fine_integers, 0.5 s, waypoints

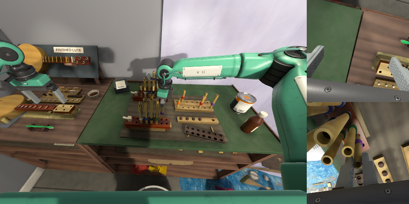R 551 -55 1107, 0 0 -100, 95 -30 0, 14. L 481 468 1200, 0 0 -100, 0 100 0, 110. Base. Camera 137 2 1523, 72 0 -70, -1 -100 0
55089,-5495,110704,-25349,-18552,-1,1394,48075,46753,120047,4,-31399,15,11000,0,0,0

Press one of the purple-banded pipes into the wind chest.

55289,-5496,109904,-25341,-18618,3,0,48073,46747,120048,8,-31402,-2,11000,-2,0,5
